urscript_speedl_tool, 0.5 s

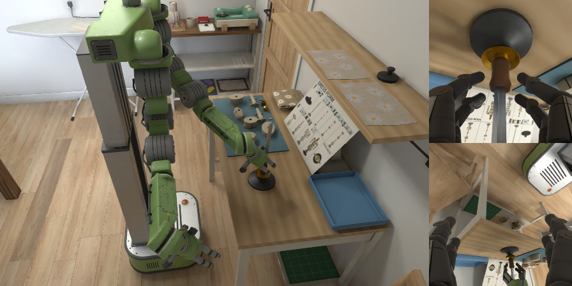R -50 928 521, 30 86 42, -74 -6 67, 126, tips 18 -74 147, 18 74 147, -18 74 147, -18 -74 147. L 227 944 918, 47 81 36, -61 0 79, 47, tips 19 31 146, 18 -31 146, -18 -31 146, -18 31 147. Base. Camera 1049, 0 67 75, 100 -1 0

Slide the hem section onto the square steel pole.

speedl(in_tool([0.001, 0.000, 0.000, 0.00, 0.00, 0.00]), a=5) # right
rq_move(0) # right
set_thumb([0.000, 0.000, 0.000]) # right
set_index([0.000, 0.000, 0.000]) # right
set_middle([0.000, 0.000, 0.000]) # right
set_ring([0.000, 0.000, 0.000]) # right
speedl(in_tool([0.058, 0.084, -0.108, -0.10, -0.02, -0.06]), a=5) # left
rq_move(91) # left
set_thumb([0.000, 0.031, 0.000]) # left
set_index([0.000, -0.034, 0.000]) # left
set_middle([0.000, -0.035, 0.000]) # left
set_ring([0.000, 0.034, 0.000]) # left
set_base([0.000, 0.000, 0.000])
